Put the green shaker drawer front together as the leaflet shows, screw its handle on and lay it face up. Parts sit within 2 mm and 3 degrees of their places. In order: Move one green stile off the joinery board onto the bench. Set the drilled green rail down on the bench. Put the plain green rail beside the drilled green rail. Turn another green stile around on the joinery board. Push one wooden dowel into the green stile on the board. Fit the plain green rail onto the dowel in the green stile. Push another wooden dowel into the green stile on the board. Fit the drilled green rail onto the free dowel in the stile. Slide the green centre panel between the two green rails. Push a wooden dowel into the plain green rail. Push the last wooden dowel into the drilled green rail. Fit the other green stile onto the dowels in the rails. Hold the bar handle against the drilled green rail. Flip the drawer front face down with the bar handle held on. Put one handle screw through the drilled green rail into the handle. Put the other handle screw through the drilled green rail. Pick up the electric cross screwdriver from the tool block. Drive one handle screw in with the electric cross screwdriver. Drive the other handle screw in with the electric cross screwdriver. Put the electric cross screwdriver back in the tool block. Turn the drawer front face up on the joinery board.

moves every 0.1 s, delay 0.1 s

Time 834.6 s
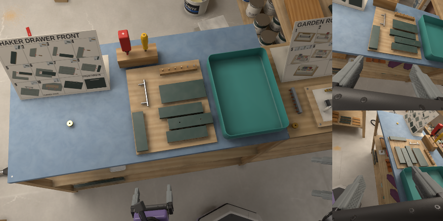C570 R613717273419555521495459591094e714749267 L490733266501565576599489508094e472744156

hold
R500498500 L500498500
R500494500e500494500 L500494500e500494500
R500487500e500487500 L500487500e500487500
R500479500e500479500 L500479500e500479500
R500473500e500473501 L500473500e500474501
R500467500e498468502 L500467500e500469502
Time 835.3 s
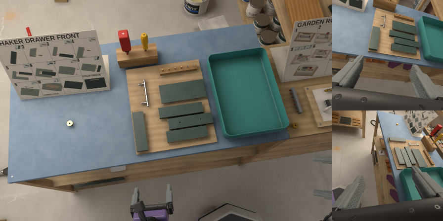C570 R613714273419555521495459591094e713746267 L490730266501565576599489508094e472740156

R500468500e499469501 L500468500e500470501
R500470500e500471501 L500470500e500471500
R500472500e500473500 L500472500e500473500
R500474500e500474500 L500474500e500474499
R500474500e500474500 L500474500e500474500
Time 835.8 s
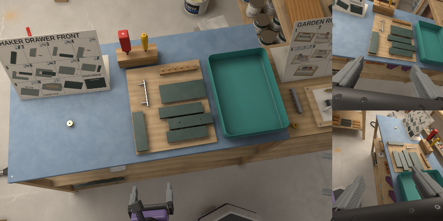C570 R613701273419555521495458591094e713733268 L490717266501565576599489508094e472728156

R500474500e500474500 L500474500e500474500
R500474500e500474500 L500474500e500474500
R500474500e500474500 L500474499e500474500
R500474500e500474499 L500474500e500474499
R500473500e500474499 L500473500e500473500
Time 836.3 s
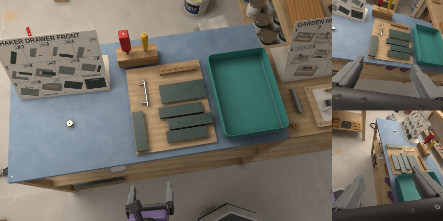C570 R613690273419555521495459591094e713723268 L490706266501565576599489508094e472717156

R500473499e500474500 L500474500e500473500
R500475500e500475500 L500475500e500475500
R500475500e500475500 L500475500e500475500
R500477500e501476499 L500476500e500476500
R500480500e502479498 L500480500e500477498
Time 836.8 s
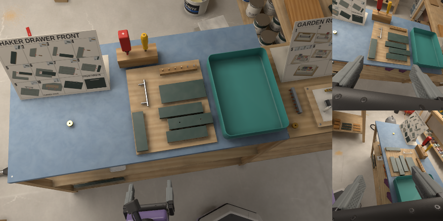C570 R613678273419555521495459591094e713710268 L490694266501565576599489508094e472704156

R500487500e502486498 L500487500
hold
hold
R500499500 L500499500
hold
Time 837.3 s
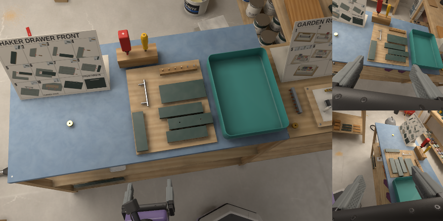C570 R613674273419555521495458591094e714706267 L490690265501565576599489508094e472700155

hold
hold
B500500506
B500500518
B500500534
L499500499 B500500548
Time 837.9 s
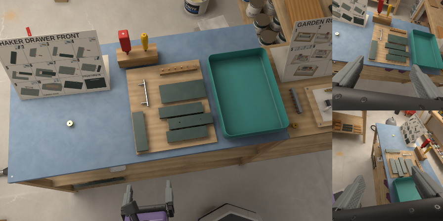C570 R612674273419555519494458591094e712706269 L489690264500565576599489510094e472700153

L498500498 B500500560
B500500569
R499499499 B500500576
L500499499 B500500580
R499500500 B500500581
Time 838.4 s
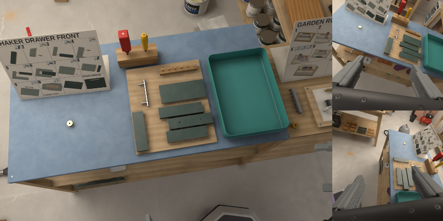C570 R591674273416555499472459587094e687706296 L474690234482565574594489533094e487700120

B500500578
R500500500 B500500573
B500500566
B500500556
B500500543
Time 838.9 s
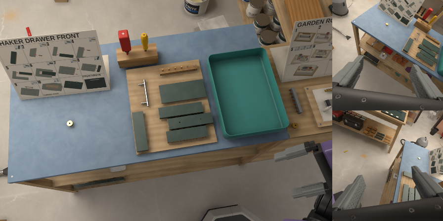C570 R570674267419555478451459577094e659706313 L467690200463564567582489556094e507701094

L501500501 B500500529
R501500501 B500500515
L500500503 B504500504
B514500499
B526500499
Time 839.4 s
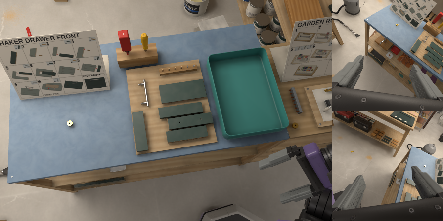C570 R565674265421555472446458573094e650706317 L467690191459564564578489561094e511700090

R496501503 B538500499
B548500499
B558500499
B564500500
B569500500
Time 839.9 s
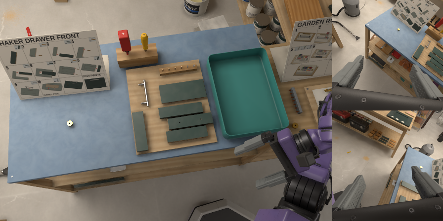C570 R548674275421555473446458573094e635706326 L450690201459564564578489561094e495700099

B571500500
B571500500
B569500500
B565500499
B558500499
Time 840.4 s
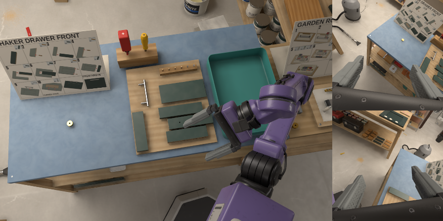C570 R514674294421555472446459573094e599706346 L416690220459565564578489561094e459700120

B549500500
B539500500
B528500500
B515500500
B505500498
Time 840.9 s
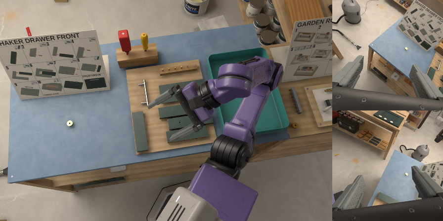C570 R497674305421555472446459573094e585706355 L398690231459565564578489561094e444700128

B500500491
L504498498 B499500481
B500500470
B500500461
R499501502 L499501503 B500500451
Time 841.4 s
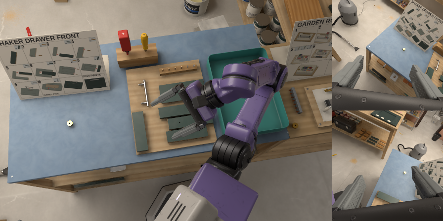C570 R500674306420555476449458575094e589706353 L399690236462564566581489558094e439700133

B500500443
B500500435
B500500429
R501500501 L500500501 B500500423
B500500418
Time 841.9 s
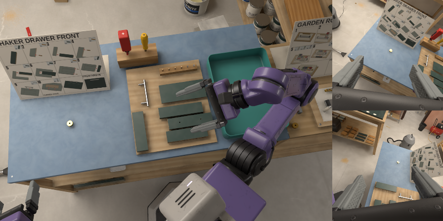C570 R519674312416555495468458585094e619706335 L404690268478564573592489538094e417700161

B500500415
B500500413
L501499500 B500500412
B500500412
B500500414
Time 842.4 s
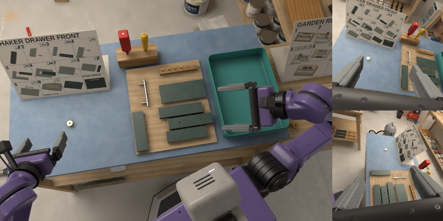C570 R541674313418555518492458591094e642706311 L419690302498565576599489512094e404700191

B500500418
B500500422
L500500499 B500500427
B500500434
B500500442
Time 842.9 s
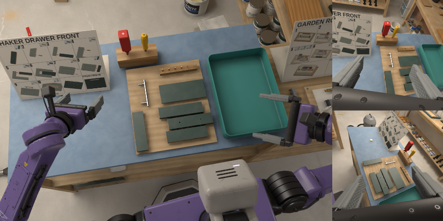C570 R566674307427555542520459589094e662707272 L446690333522565573598489481094e398700235

L499500499 B500500450
B500500459
R499499500 B500500469
B500500479
R498500500 L498500499 B500500489
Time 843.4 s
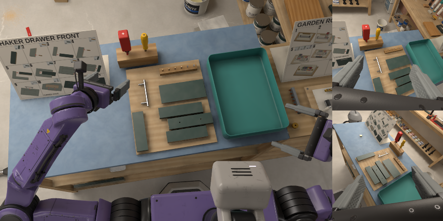C570 R577674301434555552533459585094e667706254 L462690345532565569594489467094e400700253

hold
hold
hold
hold
hold
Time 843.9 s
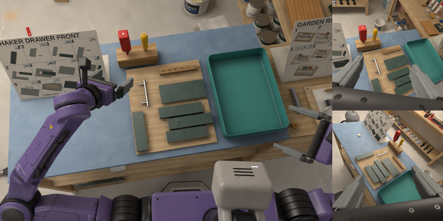C570 R578674301435555553534458585094e667706253 L463690345533564569593489466094e400700253

hold
L503500499499500498500
L510501498497500493500
L520502496494501486500
L532502494491501477500
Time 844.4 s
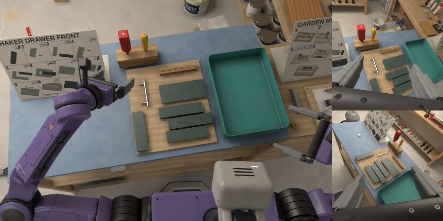C570 R578674301435555553534458585094e667706253 L466690345537564567592482466094e400700253

L541500492486500469500
L550497489481499461500
L555492486475498454500
L558485485469497447500
L556476485462496441500
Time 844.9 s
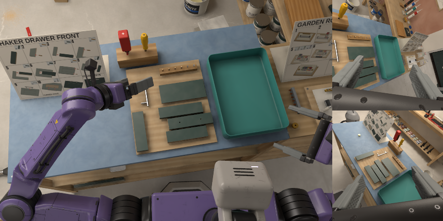C570 R578674301435555553534458585094e667706253 L486689340569551551568429481094e401700255

L551468489454494437500e500504508
L542462496446492433500
L531458506438491430500
L516459519432490428500
L501466534426489427500
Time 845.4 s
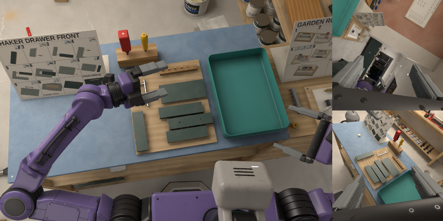C570 R578674301435555553534458585094e667706253 L503674339592505539482417553094e401700258

L485480548422487427500
L472499559419485427500
L462523565418483428500
L455548564418480429500
L453572557419477432500
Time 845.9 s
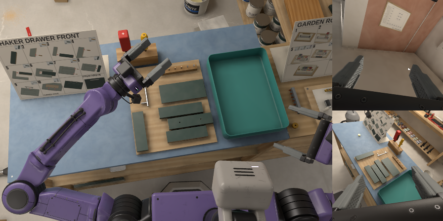C570 R578674301435555553534458585094e667706253 L493674362568481571445551566094e401703262

L454592544420473435500
L459607527422471440500
L465615507425468446500
L473617487429467452500e500507502
L481611470433467459500e500508502
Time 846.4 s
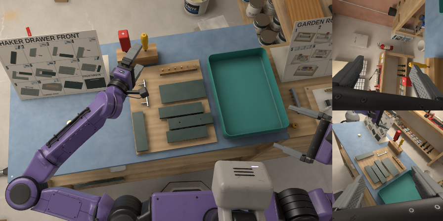C570 R578674301435555553534458585094e667706253 L477716373535533588512591461094e401706263

L488601457438468466500e500510503
L494586449443471473500
L498571446449474479500
L501556447455477483500
L503542452463481488500
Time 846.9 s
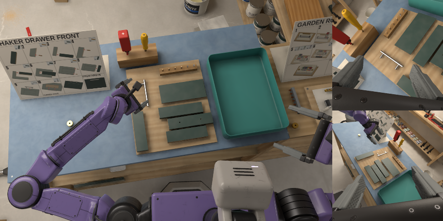C570 R578674301435555553534458585094e667706253 L473749356528577557560533427094e401709263

L503530460471485492500
L503519471479490495500
L502511482487494497500
hold
hold
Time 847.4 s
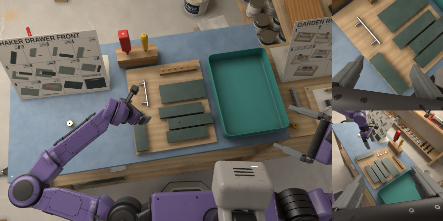C570 R578674301435555553534458585094e667706253 L474760342528590532575500434094e401709263

hold
hold
R494518511496502498496 L500499500500500500483
R487537523493503497492 L500499500500500500466
R481553533490505496500
R480558536489505496497
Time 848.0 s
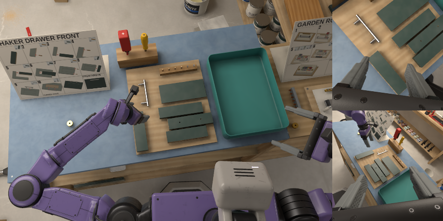C570 R576681305437559551535462586086e667706254 L474760341528591532575500434060e401709263

R480559535488505495500
R480558534488505495496
R480558534489505495500 L500500500
R480558534489505495496
R481558535489506495500
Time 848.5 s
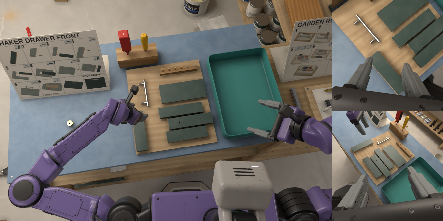C570 R567705320445570545539474588075e665701262 L474760342528591532575500434060e401709264

R481558535489506495496
R481558535489506495500
R480558534489505495497
R480557535489505495500
R480557535489505495496e475493546
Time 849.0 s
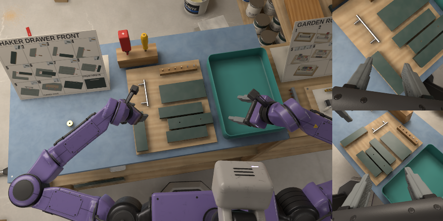C570 R559729334453581536544486589068e658694279 L474760342528591532575500434060e401709264

R480557535490506495500
R480558534490506496496
R480557534490506496500
R482554533490505496500
R487539524493504497500
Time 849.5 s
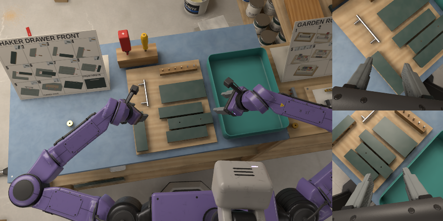C570 R551752348461589525550497587060e645694298 L474760342528591532575500434060e401710264

R493521513496502498500
hold
hold
hold
hold
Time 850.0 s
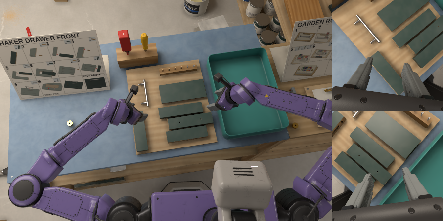C570 R549760353464591522552500586060e641695302 L474760342528591532575500434060e401710264

R520505499500492499500 L524509494497510505500
R540509496500484498500 L549518487494519511503
R559513494499477498500 L570525481492527516500e533488575
R566514493499475498500 L578526479491529517500e546489582
R567515493498475498500 L578526479491530517500
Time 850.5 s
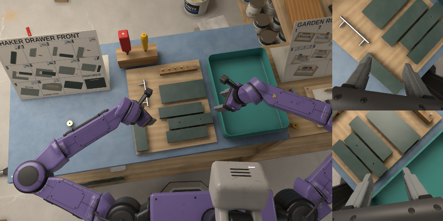C570 R558762352463591517540499592060e648697296 L486764338524594523563503423063e406707276

R561514493499476497500 L575526479490530516500
R542509495499482497500 L572526479491530516500
R522505497 L569524480491528515500
L551517485494520511500
L528509492497511506500
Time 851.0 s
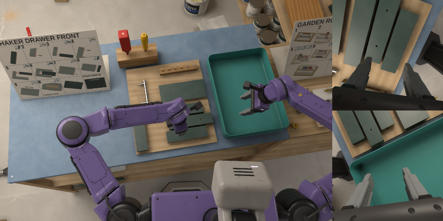C570 R580767349463593504511500599060e656702286 L520776329503600502521501402063e441703310

hold
hold
R498499499
hold
hold
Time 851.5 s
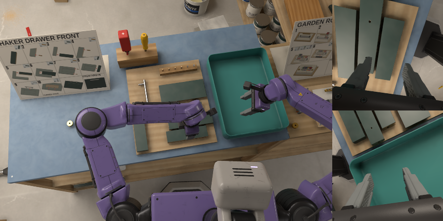C570 R580767349463593504511500599060e656702286 L524777328500600500515500401063e444702312

hold
hold
L499514500500500500474
L500528500500500500460
L501538500500500500460
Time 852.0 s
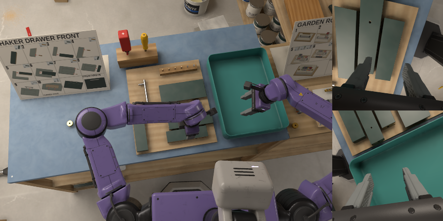C570 R580767349463593504511500599060e656702286 L524779328500600500515500401045e444704312

L502538500500500500490
L501531500
L500524499
L500514499
hold
